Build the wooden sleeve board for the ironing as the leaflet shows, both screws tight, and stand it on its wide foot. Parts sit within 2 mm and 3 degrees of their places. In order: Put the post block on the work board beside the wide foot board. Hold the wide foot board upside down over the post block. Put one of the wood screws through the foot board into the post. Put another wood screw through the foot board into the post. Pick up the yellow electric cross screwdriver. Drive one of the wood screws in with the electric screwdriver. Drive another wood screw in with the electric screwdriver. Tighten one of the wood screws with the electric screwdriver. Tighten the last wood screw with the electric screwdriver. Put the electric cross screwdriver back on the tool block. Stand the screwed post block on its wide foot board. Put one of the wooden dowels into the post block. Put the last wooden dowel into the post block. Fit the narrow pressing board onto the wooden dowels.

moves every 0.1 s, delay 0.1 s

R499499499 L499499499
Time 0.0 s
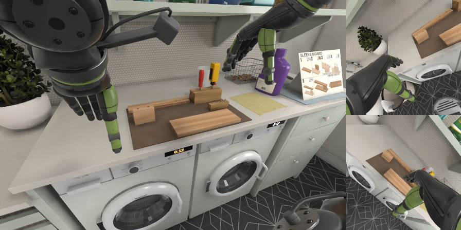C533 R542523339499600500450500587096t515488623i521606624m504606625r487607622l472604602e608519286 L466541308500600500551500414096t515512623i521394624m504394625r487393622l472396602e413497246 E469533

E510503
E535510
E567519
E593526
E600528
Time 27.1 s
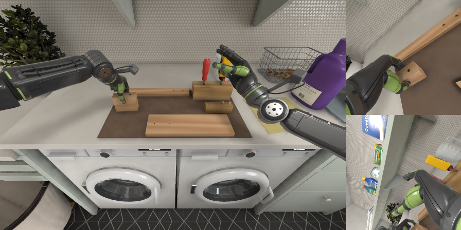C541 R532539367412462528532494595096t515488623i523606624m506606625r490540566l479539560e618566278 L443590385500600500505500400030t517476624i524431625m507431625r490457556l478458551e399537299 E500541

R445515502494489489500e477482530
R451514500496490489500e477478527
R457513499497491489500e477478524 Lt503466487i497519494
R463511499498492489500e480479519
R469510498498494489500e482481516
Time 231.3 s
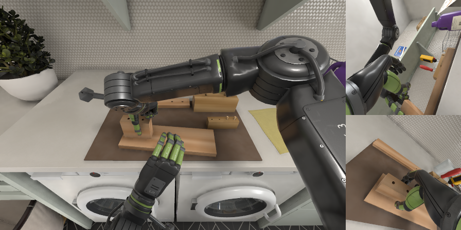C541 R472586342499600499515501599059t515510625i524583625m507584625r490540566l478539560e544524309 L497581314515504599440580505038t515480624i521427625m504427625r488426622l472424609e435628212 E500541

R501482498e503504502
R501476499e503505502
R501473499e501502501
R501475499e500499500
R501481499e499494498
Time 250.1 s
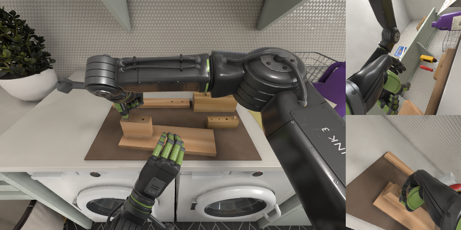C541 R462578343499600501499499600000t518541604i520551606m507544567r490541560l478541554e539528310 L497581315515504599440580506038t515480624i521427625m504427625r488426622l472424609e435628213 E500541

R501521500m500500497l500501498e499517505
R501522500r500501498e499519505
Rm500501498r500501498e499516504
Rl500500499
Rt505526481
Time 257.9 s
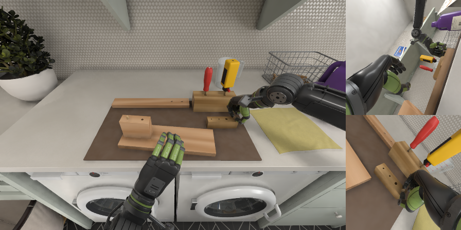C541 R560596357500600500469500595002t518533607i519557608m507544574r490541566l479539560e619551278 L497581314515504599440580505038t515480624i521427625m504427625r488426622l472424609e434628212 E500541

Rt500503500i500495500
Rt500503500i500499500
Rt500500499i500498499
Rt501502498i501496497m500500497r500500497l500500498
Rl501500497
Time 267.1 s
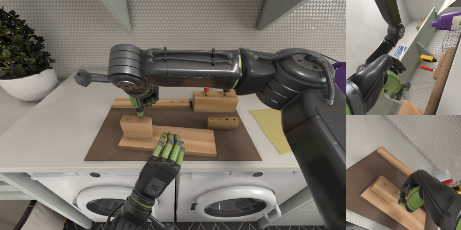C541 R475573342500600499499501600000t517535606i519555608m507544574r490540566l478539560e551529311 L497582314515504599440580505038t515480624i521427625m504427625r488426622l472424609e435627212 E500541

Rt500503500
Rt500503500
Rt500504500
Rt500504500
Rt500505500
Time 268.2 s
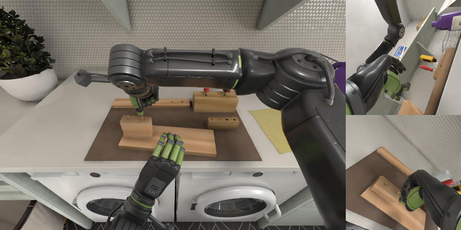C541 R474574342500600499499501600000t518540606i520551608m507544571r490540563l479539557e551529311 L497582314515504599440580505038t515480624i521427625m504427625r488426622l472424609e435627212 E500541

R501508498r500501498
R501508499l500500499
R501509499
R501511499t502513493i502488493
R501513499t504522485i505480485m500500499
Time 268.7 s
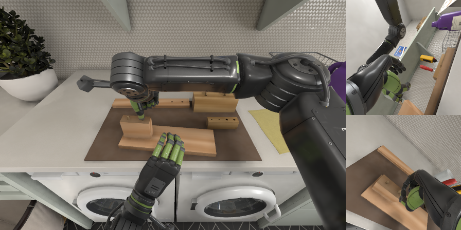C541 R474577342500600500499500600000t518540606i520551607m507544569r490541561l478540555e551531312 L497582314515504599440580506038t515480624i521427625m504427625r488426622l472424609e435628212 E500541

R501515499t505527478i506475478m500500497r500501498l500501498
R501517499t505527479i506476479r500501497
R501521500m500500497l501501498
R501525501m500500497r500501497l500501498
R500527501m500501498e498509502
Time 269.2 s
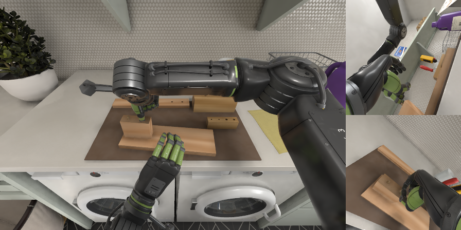C541 R474579343499600501499499600000t517541604i520551606m507544566r490542558l478541553e551533313 L497581315515504599440580506038t515480624i521427625m504427625r488426622l472424609e435628213 E500541

R500527501m500501498
R500526502t505526481i506475481l500500499
Ri506474482
R499501504500500500500t500500504i500499504m499499511r500498510l501497508
hold
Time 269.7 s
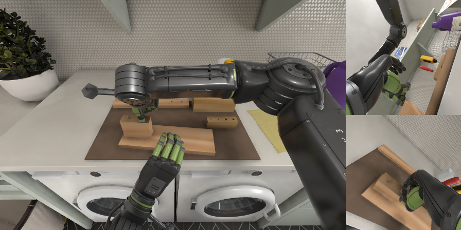C541 R474581343498600502499498600000t517542603i520552605m507545563r490543556l478542551e551533314 L497581315515504599440580506038t515480624i521427625m504427625r488426622l472424609e435628214 E500541

Rt501501500i500500501
R500505499t503514492i502488492m500500501r500500501l500501501
Rt505523484i505479482m500500497r500500497l501501498
Rt506527479i506475477
R501503500i506476478m500500497r500500497l501500497
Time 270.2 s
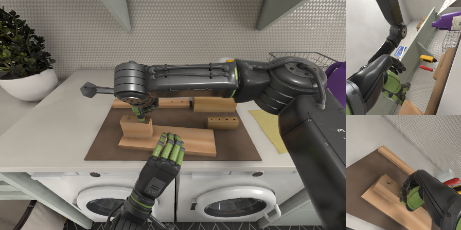C541 R474580343498600502499498600000t516542605i520551607m506543571r490541564l479540558e552533312 L497581314515504599440580506038t515480624i521427625m504427625r488426622l472424609e435628212 E500541

R501502500t506525479i506477478m500500497r500500497
R501501500m500500497l500500498
R501500500m500500497r499500497l500500498
R501499500t506523481i506478481
R501495499t504512500i501489501m500500501r500500501l500500501
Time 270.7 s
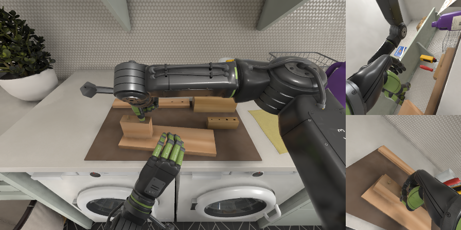C541 R474580343498600502499498600000t516543605i519551607m506544567r490540560l479540554e552532312 L497581314515504599440580505038t515480624i521427625m504427625r488426622l472424609e435628212 E500541

R501489499t500480518i496523518m500501504r500499503
R502481499500500501500t498457518i495545517m500500505r500500506l500499505
R506475499500500503500t494457513i496542511m500500503
R513473499500499507500t499466503i499526501m500500504l500500504
R521473500499499511500t501487499m500500503
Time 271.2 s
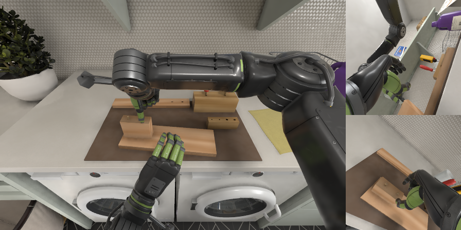C541 R475573343496600502499498600043t514509625i515589626m506544571r490540565l479539558e554530311 L497581314515504599440580505038t515480624i521427625m504427625r488426622l472424609e435627212 E500541

R529475501498499515500r500500501e548502495
R534477501498498517500e555508492
R536478501498498518500i500501500e556512488
R535478501499498519500
R534478501499498519500
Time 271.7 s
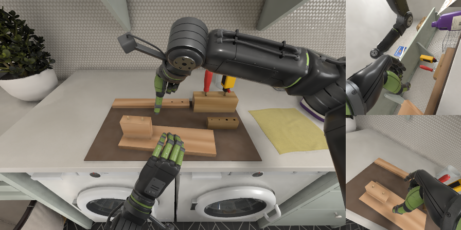C541 R489560343469595499497500600059t515496624i515597626m506544574r490540566l478539560e579532307 L497582314515504599440580505038t515480624i521427625m504427625r488426622l472424609e435627212 E500541

R533479501498499519500
R533482502498499519500
R532485503499500519500 L500499500t500509500i500491500m500491500r500491500l500491500
R532487503499501519500 L500497503498502499500t500521500i500479500m500479500r500479500l500481498
R531488503499501519500 L501493508496504497500t500521500i500479500m500479500r500481500l500481497
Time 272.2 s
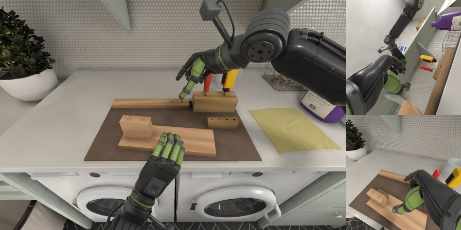C541 R508548345434575497496500600060t515496624i515598626m506544574r490540566l478539560e606546293 L497581315515505599440580505046t515484624i521422625m504422625r488422622l472419610e433628214 E500541

R530489503500501518500 L501488515494507494500t500514500r500487499
R530490504500501518500 L502483521491510492500
R530490504499502519500e524515470 L502481525489511492500m500499500
R530490504499502519500e520512471 L501480526488510492500
R529490503500501519500e517512472 L499477527487507492500
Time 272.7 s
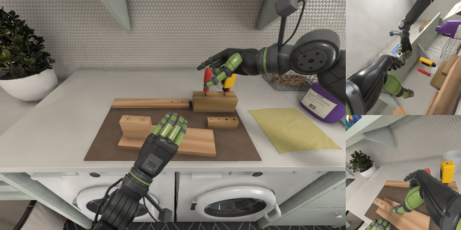C541 R523542347414551499498499600060t515496624i515598626m506544574r490540566l478539560e618553280 L499575324530516594449586502082t515502624i521405625m504404625r487405621l472404606e425629238 E500541

R529490502500501519500 L496473528486503494500
R530491503499502519500 L493472530484499496500
R528491503499502519500 L491471530483496496500
R526491503500501517500 L491472528484495497500
R522492502500501514500 L492476523486496498500e509476549
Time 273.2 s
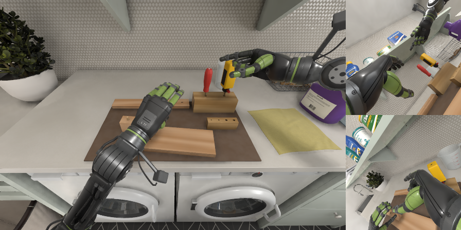C541 R539537349401517502502500600060t515496624i515598626m506544574r490540566l478539560e625560266 L497563340535538585459588478082t515502624i521405625m504405625r487404621l472404606e426622269 E500541

R515494501500501510500 L494483515491497499500e500478536
R507495500500500506500 L495489508495498499500e498485520
R502496499500500503500 Le499493508
R499499498
L499499499
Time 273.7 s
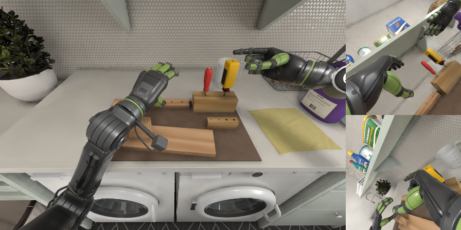C541 R547533350400500503503500600060t515496624i515598626m506544574r490540566l478539560e626564262 L495555348533550580463585462082t515502624i521405625m504405625r487404621l472404606e427612284 E500541

hold
L499499499
hold
R497499499 L498500499
R496499498 L497500499
hold
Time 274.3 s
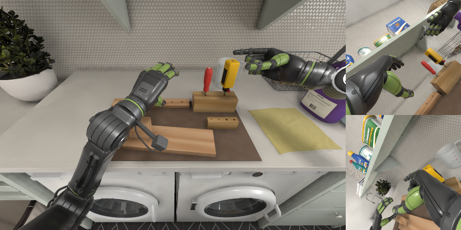C541 R547533350400500503503501600060t515496624i515598626m506544574r490540566l478539560e626564262 L495555348533550580463585462082t515502624i521405625m504405625r487404621l472404606e427612284 E500541

hold
R498498499
hold
Le493495503
Le477485509
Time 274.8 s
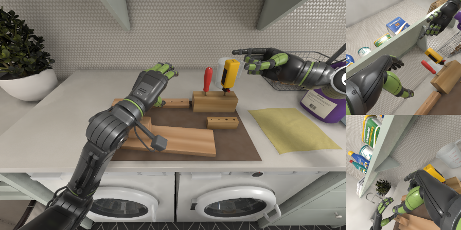C541 R546533350400500503503500600060t515496624i515598626m506544574r490540566l478539560e626564262 L494556348533550580463585462082t515502624i521405625m504405625r487404621l472404606e427612284 E500541

L499499498e466475513
Le464470513
Le467467512
Le470465511
Le473464510
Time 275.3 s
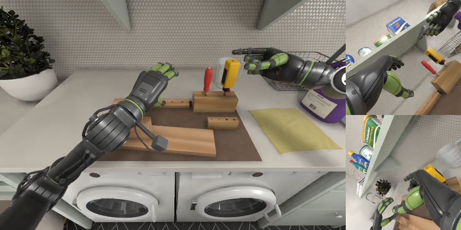C541 R546533350400500503503500600060t515496624i515598626m506544574r490540566l478539560e626564262 L494556348532550580463585462082t515502624i521405625m504405625r487404621l472404606e411600290 E500541

Le476464508
Le480464507
L499499499e483465506
L499499499e490477504
hold
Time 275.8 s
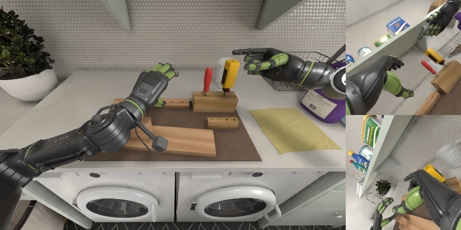C541 R546533350400500503503500600060t515496624i515598626m506544574r490540566l478539560e626564262 L494556348532550580463585462082t515502624i521405625m504405625r487404621l472404606e398579295 E500541

hold
hold
L497499501498499501500
L495500505495497501500
L492501511491495501500
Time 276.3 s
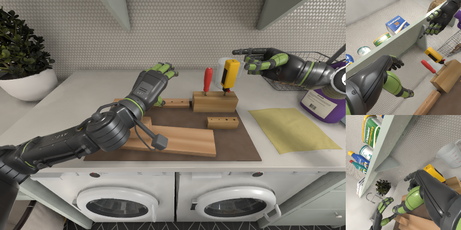C541 R546533350400500503503500600060t515496624i515598626m506544574r490540566l478539560e626564262 L493556350530553579463583458082t515502624i521405625m504405625r487404621l472404606e398577296 E500541

L489502517488494501500
L486502520486493501500
L485503521484492501500
L485503522484492501500
L485503522484492501500
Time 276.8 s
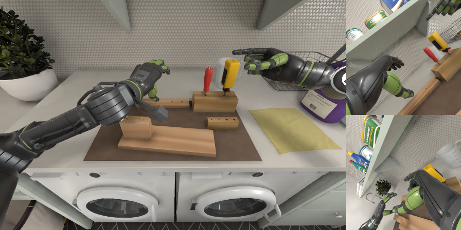C541 R546533350400500503503500600060t515496624i515598626m506544574r490540566l478539560e626564262 L487558359520571567468570436082t515502624i521405625m504405625r487404621l472404606e399571299 E500541

L484503522484492501500e506482508
L484503523484492502500
L484503523484491502500
L485504523484491501500
L483507526484492501500
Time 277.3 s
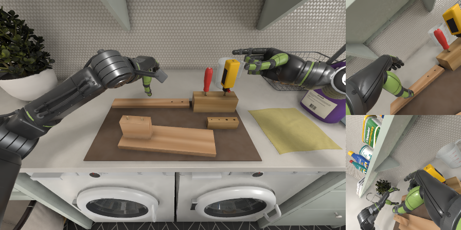C541 R546533350400500503503500600060t515496624i515598626m506544574r490540566l478539560e626564262 L479562372509589544479545413082t515502624i521405625m504405625r487404621l472404606e403563303 E500541

L481510529484493502500
L478513531484493502500
L476516533484493502500
L477520533485493502500
L479523530486494501500
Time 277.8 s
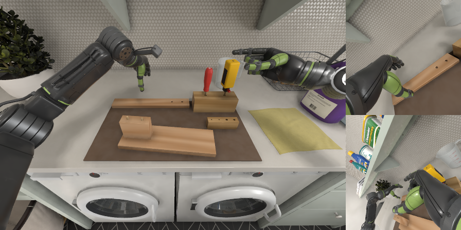C541 R546533350400500503503500600060t515496624i515598626m506544574r490540566l478539560e626564262 L468570388502599514491514401082t515502624i521405625m504405625r487404621l472404606e412557308 E500541

L483527523490496501500
R499499498 L488528515494497501500
L493523506
L497516501
L498507499
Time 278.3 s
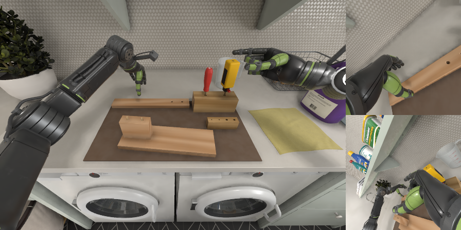C541 R546533350400500503503501600060t515496624i515598626m506544574r490540566l478539560e626563261 L461584397500600499496499400082t515502624i521405625m504405625r487404621l472404606e421557311 E500541

L499501498500500500500
hold
L500499499
hold
Ri501501499m500500504
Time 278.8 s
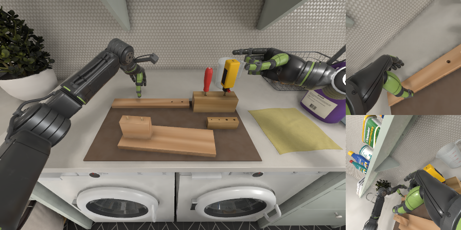C541 R546533350400500503503500600060t515496624i515598626m506544574r490540566l478539560e626564261 L461585397500600500496500400082t515502624i521405625m504405625r487404621l472404606e421559311 E500541

Rt500497500i504504499m499504522
Rt500494499i507507499m499527543
Rt500493499i507507499m500552545
Rm501556528
Rm501537508
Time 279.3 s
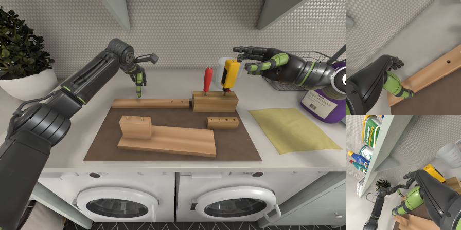C541 R546533350400500503503500600093t515489623i523605624m506589625r490540566l478539560e626564262 L461585397500600500496500400082t515502624i521405625m504405625r487404621l472404606e421559311 E500541

Rt500499500i501501500m501518500
hold
hold
hold
L499500498
L498503497500499500500
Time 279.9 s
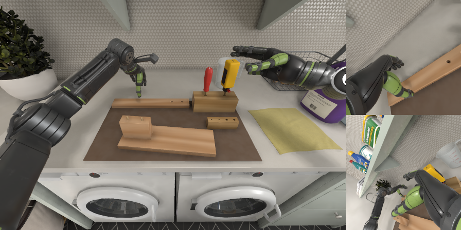C541 R546533350400500503503500600096t515488623i524606624m506607626r490540566l478539560e626564262 L461585397500600500496500400082t515502624i521405625m504405625r487404621l472404606e421559311 E500541

L498508496
L497516495500498500500e494506497
L497522494500498500500e493510496
L497524494500498500500
L498523495
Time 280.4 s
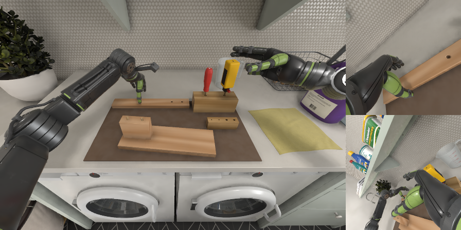C541 R546533350400500503503500600096t515488623i524606624m506607626r490540566l478539560e626564262 L461593395500600499499499400082t515502624i521405625m504405625r487404621l472404606e418562310 E500541

L498520497
L499516498
L499511498
L499506499
hold
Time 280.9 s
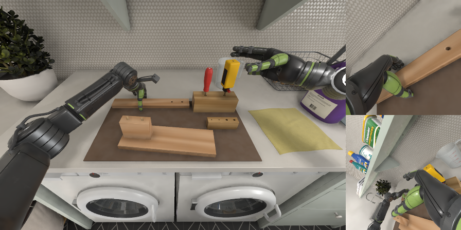C541 R546533350400500503503500600096t515488623i524606624m506607626r490540566l478539560e626564261 L461603394500600500500500400082t515502624i521405625m504405625r487404621l472404606e417568308 E500541

hold
hold
Lt500495500i500505500m500505500r500506500l500504502
hold
Lt500494500i500505500m500505500r500506500
Lt500494500i500505500m500505500r500506500l500504501
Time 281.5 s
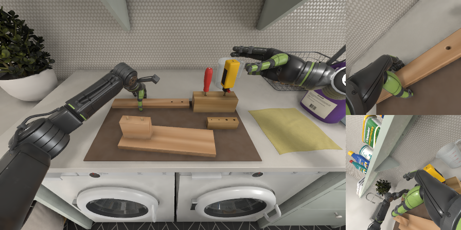C541 R546533350400500503503500600096t515488623i524606624m506607626r490540566l478539560e626564262 L460603394500600499500499400076t515500624i521409625m504409625r488410621l472407608e417568308 E500541

Lt500494500i500505500m500505500r500506500l500508501
Lt500493500i500505500m500505500r500505500
Lt500493500i500505500m500505500r500505500l500506500
Lt500493500i500505500m500505500r500505500l500505500
Lt500493501i500505500m500505500r500505500l500506500
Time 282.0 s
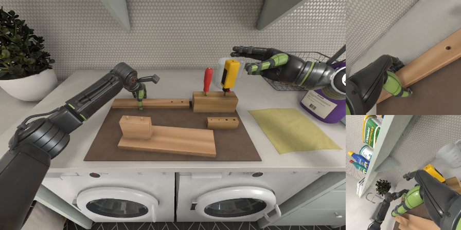C541 R546533350400500503503500600096t515488623i524606624m506607626r490540566l478539560e626564262 L460603394500600499500499400064t515495624i521416625m504416625r488418621l473417609e417568308 E500541

Lt500493501i500505500m500505500r500501500l500506500
Li500505500m500505500r500499500l500506500
Lt500495500i501500500m500505500l500506500
Li500499500m500506500l500505500
Lt500496500l500505500
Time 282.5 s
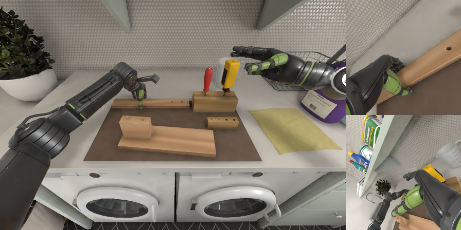C541 R546533350400500503503500600096t515488623i524606624m506607626r490540566l478539560e626564262 L460603394500600500500500400057t515492625i521419625m504421626r488418621l473427609e417568308 E500541

Lt500501500m500506499l500500501
Lm500507499l500499500
Lt501490500i500505500m500504499r500501500l500497500
Lt502469495i500515498m500508498r500504500
Lt504452486i500524495m500514496r500506500
Lt505449483i499526494m500517495r500507499l500501500
Lt505449482i499529492m500521494r500507499l500503500
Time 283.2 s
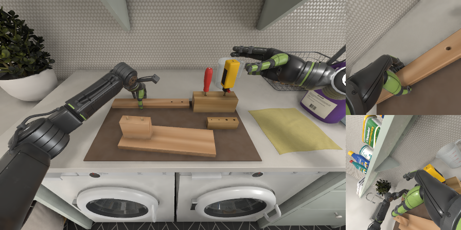C541 R546533350400500503503500600096t515488623i524606624m506607626r490540566l478539560e626564262 L460603394500600500499500400052t515487624i521421625m504420626r487420621l473424609e417568308 E500541

Li499530492
Ll500503500
Lr501507499
hold
Rt500505501i500492501m500495500 L498500498
L498497498
Rt500508501i500493501 L497491497
Ri500498500m500495500 L496484497
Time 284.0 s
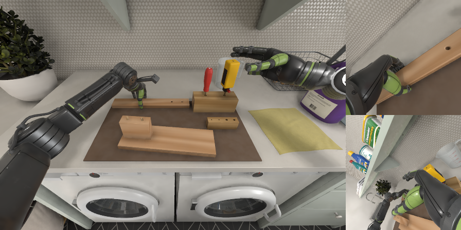C541 R546533350400500503503501600094t515491624i524599625m506603625r490540566l478539560e626564261 L460602394500600499499499400052t515487625i521421625m504421626r488421621l472426609e417568308 E500541

Rt500502501m500500499 L497474494501499498500
Rt500509501i500495500m500495500r500500499l500500499 L499466490501499496500t503449481l500503500
Rt500501500i500501500m500498500r500500499 L500458485500500494500
Ri500501500r500501500 L501454480499500493500
Rt500496499r500500501l501500500 L502450477500500491500e488484497
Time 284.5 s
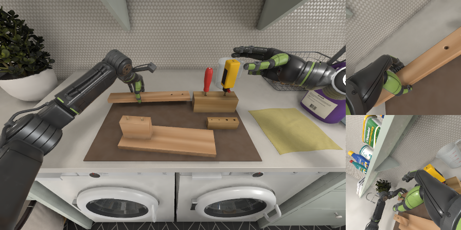C541 R546533349400500503503500600082t515500625i524596625m506598625r490540565l478539559e626563261 L460586389506600500500500400051t517488625i520421625m503422626r488422621l472427609e412562307 E500541

L503449475500500491500e488483496
L503451476500500490500t501449481l501502500e492484498
Rt500499500 L505455477499500488500e493488497
L508462479499501486500
L511470481500501484500
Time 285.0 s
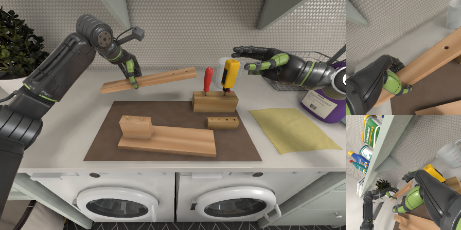C541 R546533350400500503503500600086t515497624i524597625m506598625r490540566l479539559e626564262 L463564378522598500500499400051t517488625i520421625m503422626r488422621l473427609e408556306 E500541

L512478483499500482500
L513480483499500480500t500449481
L513480483500501480500
L513480483500501481500
R497498498 L514480484499500481500
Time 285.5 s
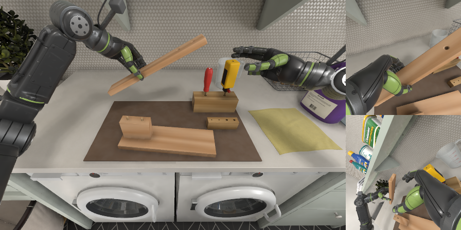C541 R546533350400500503503501600086t515496624i524597625m506598625r490540566l479539559e626564261 L472551369553585499499499400051t516488625i520422625m503422626r488422621l473427609e404559304 E500541

R493497498 L514481484499500480500
R486495497 L514483484500500480500
R478494496 L513485484500500481500
R473492495 L511488484500501481500
R470491495 L510492484500501480500e497522492
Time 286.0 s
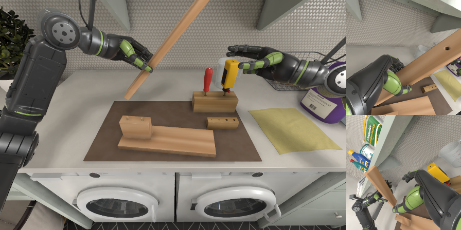C541 R539532349400500503503501600086t515496624i524597625m506598625r490540566l479539559e625562265 L482540360581558498499499400051t515488625i520422625m503422626r488422621l473427609e403570301 E500541

R469491495 L510495484499500480500
R468491494e493488517 L510496484499500481500
R468492494e492485517 L510497484500500481500
R470491495 L511497484500501481500
R471491495 L511496484500501481500
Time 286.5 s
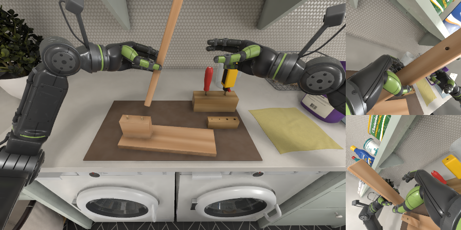C541 R524528347400500503503501600086t515496624i524597625m506598625r490540566l479539559e622556272 L488537353596529498498499400051t514488625i520422625m503422626r488422621l473427609e403581297 E500541

R473494496 L510499486499500483500
R478494496500500500500 L508498488500500486500
R485495496 L505498492500500491500
R492497497 L503498495500500495500
hold
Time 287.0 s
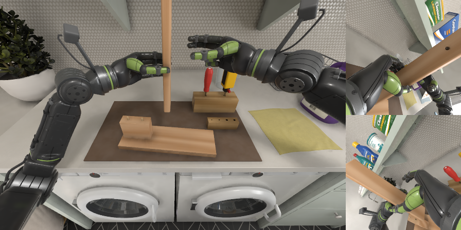C541 R512525346400500503503501600086t515496624i524597625m506598625r490540566l479539559e617555281 L493536347600502497497499400051t514488625i520422625m503422626r488422621l473427609e407594292 E500541

hold
R500499499 Lt502449481m502519494l499502500
hold
hold
hold
